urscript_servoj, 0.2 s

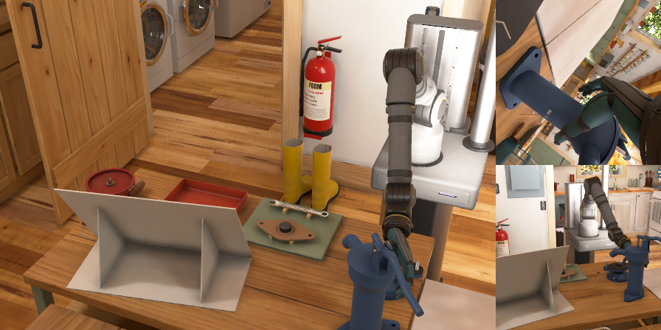R joints 14 40 20 107 -7 -35 -90, 650 38 133, 83 -45 -34, 45 89 -8, 81, tips 13 -11 103, 18 89 104, 4 90 105. Torso joints 565. Base. Camera 1649 198 1035, -77 -36 -53, -41 91 -2
servoj([0.2432, 0.6922, 0.3564, 1.8731, -0.1250, -0.6175, -1.5777])
rq_move(0)
set_thumb([0.013, -0.011, 0.103])
set_index([0.018, 0.089, 0.104])
set_middle([0.004, 0.090, 0.105])
set_torso([0.565])
set_base([0.000, 0.000, 0.0000])

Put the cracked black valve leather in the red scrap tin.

servoj([0.3984, 0.5588, 0.5004, 1.9924, -0.0396, -0.4101, -1.3130])
rq_move(13)
set_thumb([0.013, -0.001, 0.104])
set_index([0.018, 0.084, 0.105])
set_middle([0.004, 0.084, 0.105])
set_base([0.000, 0.000, -0.0002])
